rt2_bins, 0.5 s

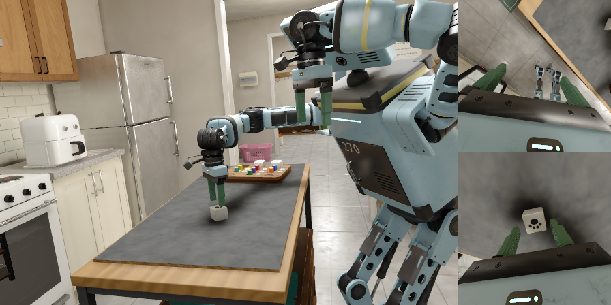R 608 -81 916, 0 0 -100, 19 -98 0, 62. L 421 264 1188, 0 0 -100, 0 -100 0, 110. Base. Camera 814 999 1275, -23 -96 -18, -96 25 -10

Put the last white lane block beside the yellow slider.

0 128 128 103 128 128 128 168 128 128 128 128 128 128 0 128 128 128
